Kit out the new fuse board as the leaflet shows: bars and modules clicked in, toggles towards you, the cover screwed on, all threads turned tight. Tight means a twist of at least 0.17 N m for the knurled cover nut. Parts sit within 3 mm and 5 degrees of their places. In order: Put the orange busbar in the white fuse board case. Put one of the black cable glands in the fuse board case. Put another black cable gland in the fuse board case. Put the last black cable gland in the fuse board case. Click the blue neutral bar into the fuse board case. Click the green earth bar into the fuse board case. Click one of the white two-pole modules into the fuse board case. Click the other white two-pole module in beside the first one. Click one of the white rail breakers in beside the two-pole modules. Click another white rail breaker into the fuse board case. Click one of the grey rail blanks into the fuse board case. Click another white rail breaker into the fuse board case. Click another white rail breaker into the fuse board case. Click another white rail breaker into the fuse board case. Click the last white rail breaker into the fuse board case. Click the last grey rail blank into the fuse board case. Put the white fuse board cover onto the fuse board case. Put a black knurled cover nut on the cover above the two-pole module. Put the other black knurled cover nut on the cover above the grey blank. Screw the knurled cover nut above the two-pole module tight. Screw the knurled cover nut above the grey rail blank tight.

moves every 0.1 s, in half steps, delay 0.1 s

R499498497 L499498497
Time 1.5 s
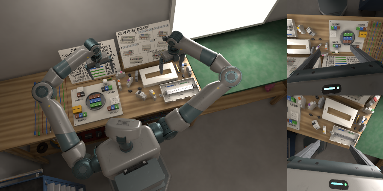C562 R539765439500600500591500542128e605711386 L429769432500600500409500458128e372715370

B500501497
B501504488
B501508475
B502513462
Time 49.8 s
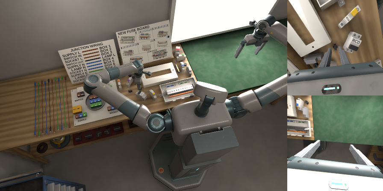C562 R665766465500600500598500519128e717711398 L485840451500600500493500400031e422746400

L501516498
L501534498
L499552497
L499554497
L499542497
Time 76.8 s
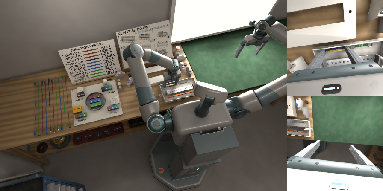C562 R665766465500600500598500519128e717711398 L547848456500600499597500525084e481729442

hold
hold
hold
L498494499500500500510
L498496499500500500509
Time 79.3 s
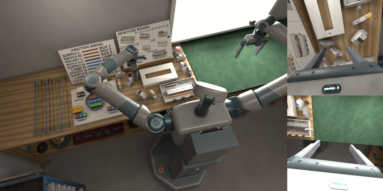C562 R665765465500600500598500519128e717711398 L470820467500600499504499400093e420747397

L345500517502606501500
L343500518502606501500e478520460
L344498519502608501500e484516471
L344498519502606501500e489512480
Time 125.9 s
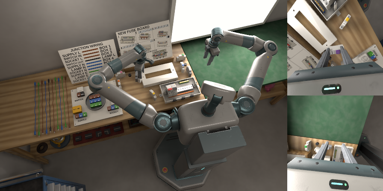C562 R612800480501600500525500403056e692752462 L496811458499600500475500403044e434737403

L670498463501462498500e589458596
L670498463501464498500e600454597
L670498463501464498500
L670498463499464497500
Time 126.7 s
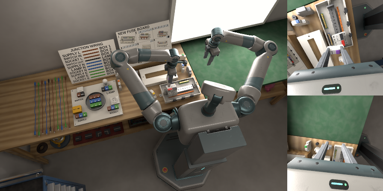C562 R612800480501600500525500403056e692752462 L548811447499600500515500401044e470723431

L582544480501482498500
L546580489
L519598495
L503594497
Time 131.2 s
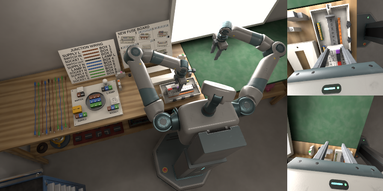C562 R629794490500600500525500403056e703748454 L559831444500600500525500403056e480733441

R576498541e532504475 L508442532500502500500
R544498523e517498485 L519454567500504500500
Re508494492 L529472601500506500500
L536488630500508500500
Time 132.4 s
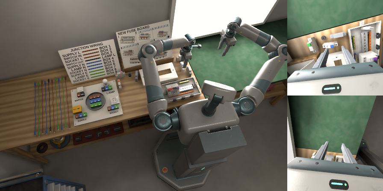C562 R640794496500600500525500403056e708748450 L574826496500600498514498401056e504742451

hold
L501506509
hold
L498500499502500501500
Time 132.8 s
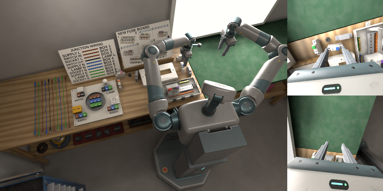C562 R639794495500600500525500403056e708748450 L575828499500600499514499401056e506744452

hold
L499502497
L499516497
L500532496
L500546496
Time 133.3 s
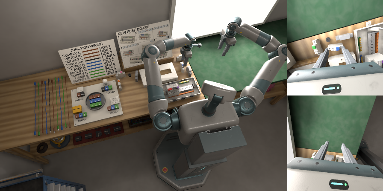C562 R639794495500600500525500403056e708748450 L575830499500600500514500401056e506746452

L500550496502498501500
L499538497
hold
hold
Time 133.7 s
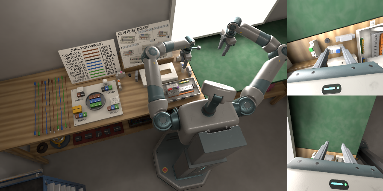C562 R639794496500600500525500403056e708748450 L575837499499600500515500401056e506749453

hold
hold
L498498499500500500460
L499498497500500500460
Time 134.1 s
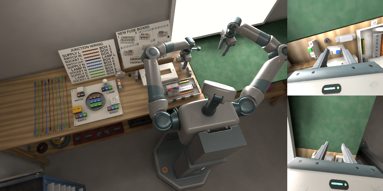C562 R639794495500600500525500403056e708748450 L575838499499600501515501401055e506749453

L499498497500500500460
L499498497500500500490
L499496497500500500490
L499484493500500500490
L496466483
L492432457500498500500
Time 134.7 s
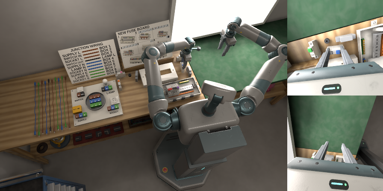C562 R639794496500600500525500403056e708748450 L575837499499600500515501401044e506748452

L485402427500496500500
L479378396500494500500
L474376372500494500500e438400456
L471398358500492500500e437408454
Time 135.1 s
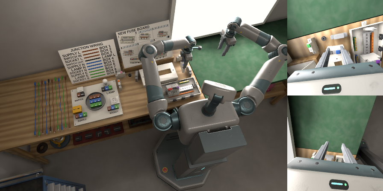C562 R639794495500600500525500403056e708748450 L573823488499600501517501401044e498736448

L472430351497492501500e443426456
L470478350497492501500e449454466
L472522351497492501500e457480478
L471566362497492501500e469504491
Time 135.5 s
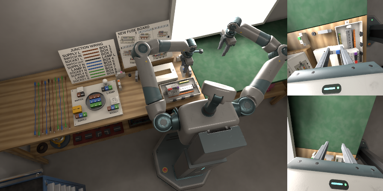C562 R640794495500600500525500403056e708748450 L569813466499600502521502402044e489725442

L475592374498492499500
L481590405
L488572436
L493542465
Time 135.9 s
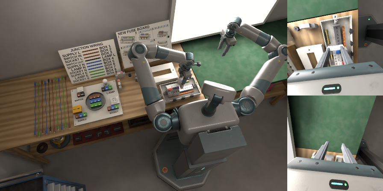C562 R639794495500600500525500403056e708748450 L566826448499600501525502403044e487729442

hold
hold
hold
hold
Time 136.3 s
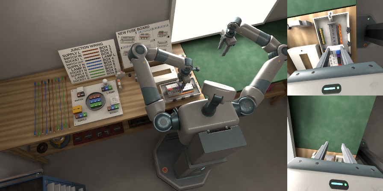C562 R639794495500600500525500403056e708748450 L565830445499600501525501403044e487731443

hold
L493502497
L488506497499498502500
L488508497
L493510497
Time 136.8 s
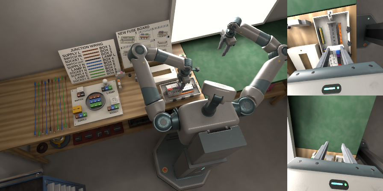C562 R639794495500600500525500403056e708748450 L564831445499600500525501403044e487731443

L496510498
L499514497
L499518497
L499526497
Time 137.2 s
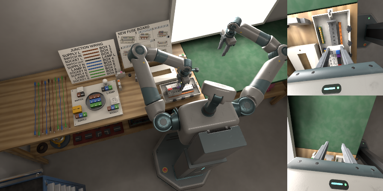C562 R639794495500600500525500403056e708748450 L564832445498600500526501403044e487732443

L499532497
L499538497
L497534497
L497530497
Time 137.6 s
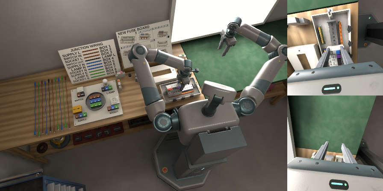C562 R639793495500600500525500403056e708748450 L564833445498600500526501403044e487733444

L497514497
L499498497
L499494497
hold
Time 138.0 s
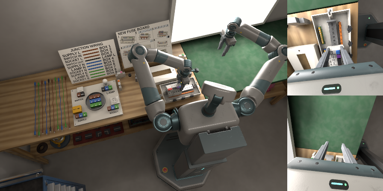C562 R639794496500600500525500403056e708748450 L564833445498600500526501403044e487733444

hold
hold
hold
hold
L499496497501500498512
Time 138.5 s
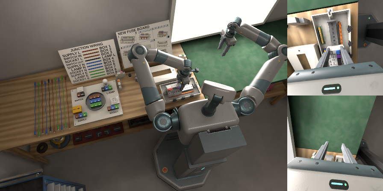C562 R639794496500600500525500403056e708748450 L564833445498600500526501403044e487733444

L499498497
hold
L497498497
L497480497e500484494
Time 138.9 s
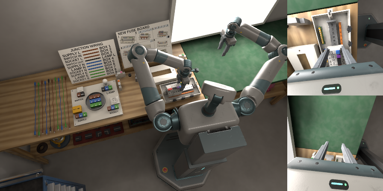C562 R639794495500600500525500403056e708748450 L564833445499600501526501403056e486733444

L494460498
L478446506500502500500
L454444515500506500500
L414458533500510500500
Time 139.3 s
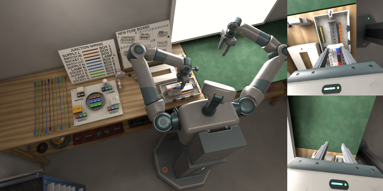C562 R640794495500600500525500403056e708748450 L562827446499600501525501403056e483729441

L378476546500512500500
L350490556500514500500e369522434
L338496560500516500500e368530427
L335498561500516500500e377530422
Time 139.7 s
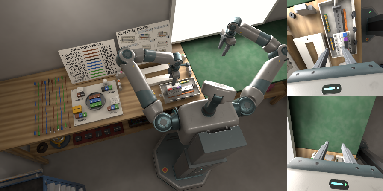C562 R639794496500600500525500403056e708748450 L542824454499600500518501402056e464731431

L333498562500518500500e387534422
R499498497 L333500562500518500500e400534423
L333498562500518500500
L333500562501516503500
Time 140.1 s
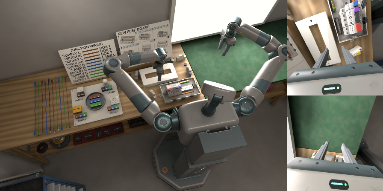C562 R639794495500600500525500403056e708748450 L516824464500600500508500400056e447736419

L333500562501516503500
L337506561501516503500
L346514556502516501500e460534461
L377528546502512501500
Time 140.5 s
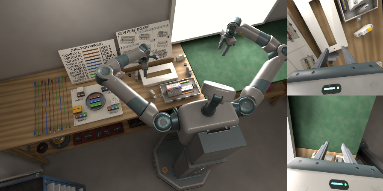C562 R639794495500600500525500403056e708748450 L491824474500600500500500400056e437742409

L412538532502510501500
L451534518
L477522508
hold
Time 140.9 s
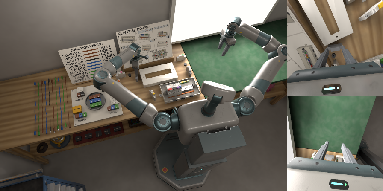C562 R639794496501600500525500403056e708748450 L480830478500600500495500400056e435745407

hold
hold
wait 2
L503498499
hold
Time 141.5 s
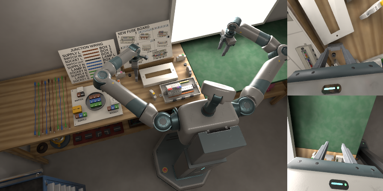C562 R639794495501600500525500403056e708748450 L479830478500600501495501400056e435746407

hold
hold
hold
L501512498
L502526496
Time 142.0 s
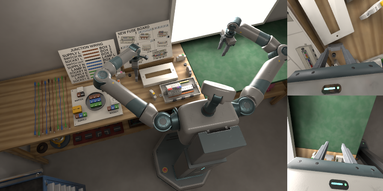C562 R639794495501600500525500403056e708748450 L480830479500600501495501400056e435746407

L502540494498498499500
L502542494
L502532496
hold
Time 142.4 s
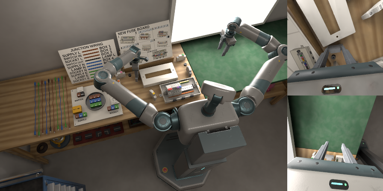C562 R639794496501600500525500403056e708748450 L480837478500600500496500400056e435749409

L501506498
hold
hold
L501498498500500500460
L501498498500500500460
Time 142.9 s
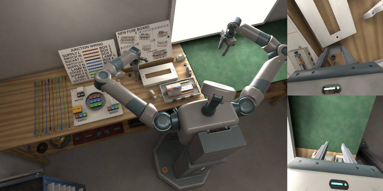C562 R639794495501600500525500403056e708748450 L480838478500600500496500400056e435749409

L501498498500500500460
L501498498500500500490
L501494498500500500490
L499480497500500500490
L501456498
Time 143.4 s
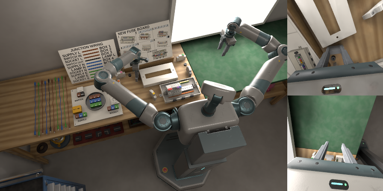C562 R639794495501600500525500403056e708748450 L480837478500600500496500400044e435749409

L506418496e508458497
L519384491502498501500
L552370481500496500500
L586376467500492500500
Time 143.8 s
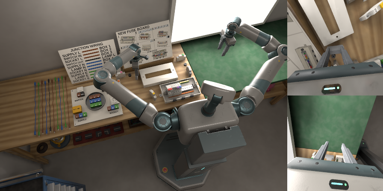C562 R639794496501600500525500403056e708748450 L481825478500600500497500400044e435742407

L619410455499490502500
L641446449499488502500e552446542
L652476443498486499500e561454552
L657490443498484499500
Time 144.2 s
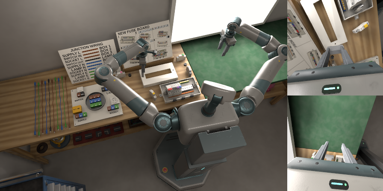C562 R639794495501600500525500403056e708748450 L499812472499600500502500400044e442733412

L658496441499484497500
L659498441499484497500
L659498441499486497500e593464568
L660498440499486497500
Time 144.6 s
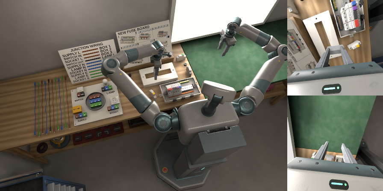C562 R639794495501600500525500403056e708748450 L524811463499600500511500401044e454727421

L660498440501486498500
L658498439501486498500
L655500442501486498500e630468562
L648502443499486497500e632470553
